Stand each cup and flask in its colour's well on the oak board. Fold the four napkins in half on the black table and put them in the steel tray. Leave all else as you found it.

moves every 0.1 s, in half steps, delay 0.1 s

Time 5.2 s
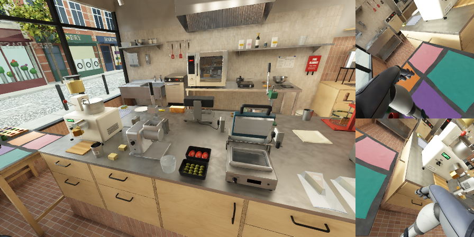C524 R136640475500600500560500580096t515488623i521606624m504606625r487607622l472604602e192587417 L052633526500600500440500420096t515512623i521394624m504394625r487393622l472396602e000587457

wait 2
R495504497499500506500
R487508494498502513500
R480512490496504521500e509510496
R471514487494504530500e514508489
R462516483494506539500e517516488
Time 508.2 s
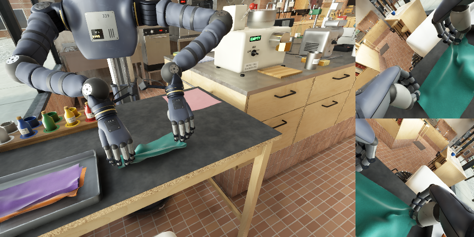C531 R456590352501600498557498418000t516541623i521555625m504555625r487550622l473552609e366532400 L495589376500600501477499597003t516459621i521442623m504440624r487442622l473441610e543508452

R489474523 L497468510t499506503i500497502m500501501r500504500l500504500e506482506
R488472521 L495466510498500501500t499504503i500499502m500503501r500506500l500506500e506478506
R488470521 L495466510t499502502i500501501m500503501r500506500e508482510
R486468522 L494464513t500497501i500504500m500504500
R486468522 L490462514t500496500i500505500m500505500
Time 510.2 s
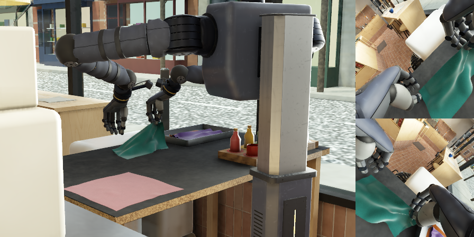C509 R478583718498600501419498559000t516541623i521555625m504555625r487550622l473552609e580534713 L447588692506600494554491416014t515468624i521439625m504439625r487438622l472436610e423511607

L500528528494498494500t500508500i500492500m500492500r500492500l500492500
L500526524496498496500t500504500i500496500m500496500r500496500l500496500
L500522518496500498500t500506500i500494500m500494500r500494500l500494500
L500520510498500498500
L500518506
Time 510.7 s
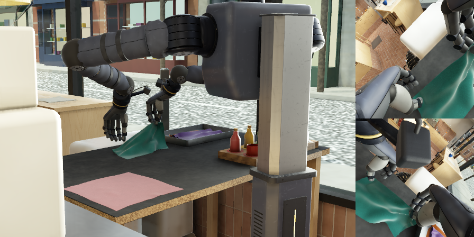C509 R478583718498600501419498558000t516541623i521555625m504555625r487550622l473552609e580534713 L446595698511599489554485417033t515477624i521429625m504429625r487428622l472426610e426514614

L498516502e504504510
L498516502500500500500
L500516502
L502516500
L500516500
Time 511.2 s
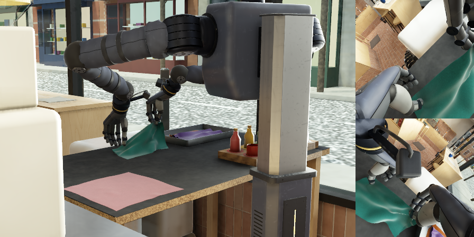C509 R478583718498600501419498558000t516541623i521555625m504555625r487550622l473552609e580534713 L446600699511599489554484417036t515478624i521428625m504427625r487427622l472425610e426516615

L500514500
L502512498
L502510498
L500508500
hold
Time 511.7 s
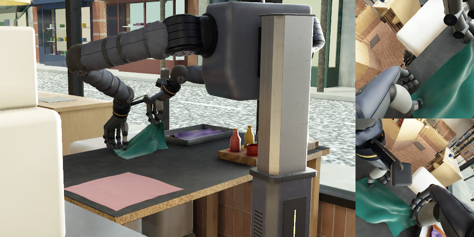C509 R478583718498600501419498558000t516541623i521555625m504555625r487550622l473552609e580534713 L446604699511599489554485417036t515478624i521428625m504427625r487427622l472425610e427517616

hold
Lt500499500i500501500m500501500r500501500
L500500498t501498500r500506500l500506500
L502502496t501493499i500503499
L502502496t501491498i500505499m500502499
L502500494t500495500i500503500m500502500r500502500
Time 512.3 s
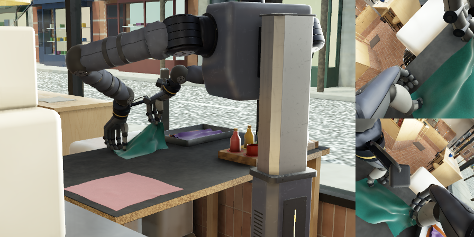C509 R478583718498600501419498558000t516541623i521555625m504555625r487550622l473552609e580534713 L446604699511599489554485417030t515474623i521430625m504428625r487432622l472430610e427517616

L504500494t500495500i500503500m500502500l500501499
L504500496t500499500i500501500r500502500l500502499
Lt500502501i500501500m500502500r500504500l500504500
L502498496t499500501i500503500m500508500r500506500l500505500
L502498496m500509500
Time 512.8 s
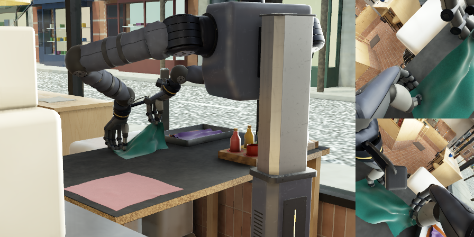C509 R478583718498600501419498558000t516541623i521555625m504555625r487550622l473552609e580534713 L447604698511599489554485417023t515470624i521434625m504432625r487436622l472434609e427518615

L502498496t500497500m500504500r500506500l500505500
L502498496t500496500i500503500m500504500r500506500l500505500
L502498498m500504500r500506500l500505500
Lt500496500i500503500r500506500l501505500
L502498500t500496500i500503500m500505500r500506500l501505500
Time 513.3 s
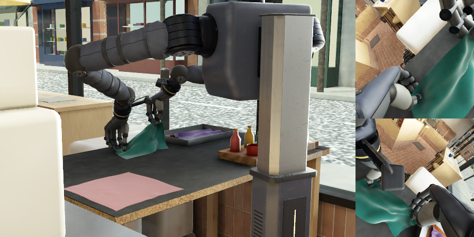C509 R478583718498600501419498558000t516541623i521555625m504555625r487550622l473552609e580534713 L448604697511599489554485417011t515466624i521438625m504441625r487445622l472442609e426517614

Lt500496500m500505500r500506499l500505500
Lt500495500i500503501m500505500r500505499l500505500
Lt500496500i500503501m500505500l500505500
Lt500495500i500504500m500505500
Lt500495500i500506500m500505500
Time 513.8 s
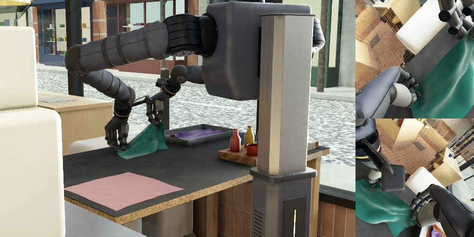C509 R478583718498600501419498558000t516541623i521555625m504555625r487550622l473552609e580534713 L448604697511599489554485417000t515460624i521443626m504448625r487453621l472450609e426517614

Lt500495500i500506500m500505500
Lt500494499i500507499
Lt500497499i500507498m501503499
Lt500491497i499506498m501504498
Lt500486495i499508497m501505497
Lt501485495i499508497m501506497
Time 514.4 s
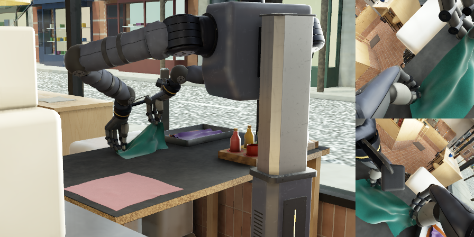C509 R478583718498600501419498558000t516541623i521555625m504555625r487550622l473552609e580534713 L448604697511599489554485417000t516460626i522447626m504451627r487453621l472451609e426517614

hold
Lm500506497
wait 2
L500494496
L498488492
L496484492
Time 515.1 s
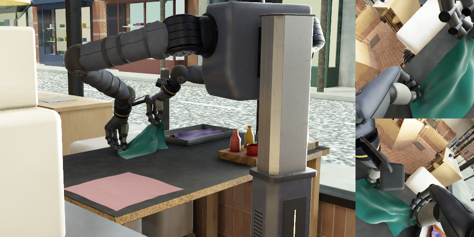C509 R478583718498600501419498558000t516541623i521555625m504555625r487550622l473552609e580534713 L448602696511599489554485417000t516460625i522447626m503452626r487453621l472451609e426517613

L496482490
L498480490
L498480490
L498480490e494484490
L498480490
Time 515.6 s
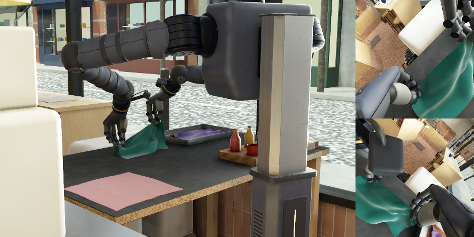C509 R478583718498600501419498558000t516541623i521555625m504555625r487550622l473552609e580534713 L447597693511599489554485417000t516460625i522446626m503452626r487453621l472451609e424514610

L500480490
L500480490
L500478492502500504500
L500476492506500506500
L502476490506500504500
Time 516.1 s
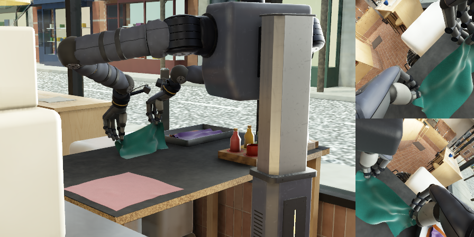C509 R478583718498600501419498558000t516541623i521555625m504555625r487550622l473552609e580534713 L447591691509599491555488417000t516460625i522446626m503452626r487453621l472451609e423511606

L504476490506500504500
L504476490506500506500
L502476490504500506500
L504478492504500504500
L502480494504500504500
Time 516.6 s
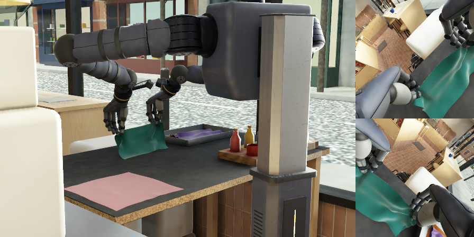C509 R478583718498600501419498558000t516541623i521555625m504555625r487550622l473552609e580534713 L447585688504600496555495417000t516460625i522446626m503452626r487453621l472451609e422509602

L502486496
L502490498
hold
hold
hold
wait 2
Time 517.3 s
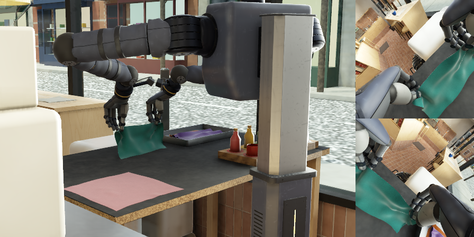C509 R478583718498600501419498558000t516541623i521555625m504555625r487550622l473552609e580534713 L447582688503600497555496417000t516460625i522446626m503452626r487453621l472451609e422509601

hold
hold
hold
hold
hold
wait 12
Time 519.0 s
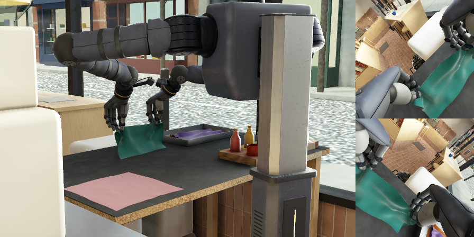C509 R478583718498600501419498558000t516541623i521555625m504555625r487550622l473552609e580534713 L447582688503600497555496417000t516460625i522446626m503452626r487453621l472451609e422509601

hold
hold
hold
hold
hold
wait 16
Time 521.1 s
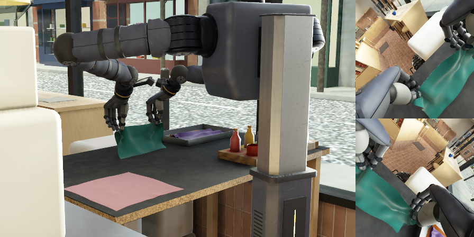C509 R478583718498600501419498558000t516541623i521555625m504555625r487550622l473552609e580534713 L447582688503600497555496417000t516460625i522446626m503452626r487453621l472451609e422509601

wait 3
R502494500 L504494500
R506488498 L506488498
R508480498 L508482498502500502500e498486500
R510476498 L510478498
R510472498 L512472498
R512470500 L514468498
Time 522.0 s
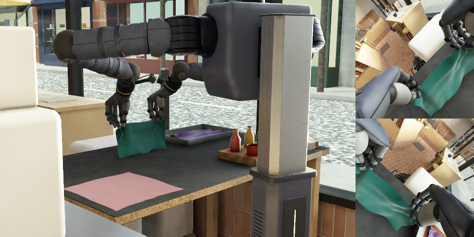C509 R480578717498600501419498559000t516541623i521555625m504555625r487550622l473552609e582532714 L449578687502600498555497417000t516460625i522446626m503452626r487453621l472451609e422506601

R514466500 L514464500
R518464500 L518466500
R522468502 L524470504
R526472508 L528472508
R532480516 L534480516
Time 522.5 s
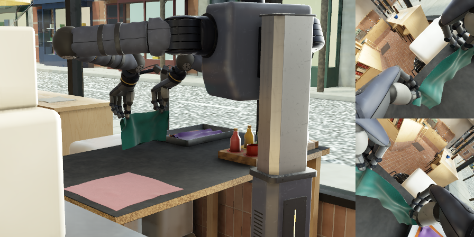C509 R485569718498600501419498559000t516541623i521555625m504555625r487550622l473552609e586528717 L454569688502600498555497417000t516460625i522446626m503452626r487453621l472451609e422504603

R540488522 L538488524
R544494528e544490510 L544494528
R548496532e550488510 L550496530
R552496532e554490508 L552496532
R552496532 L552498532
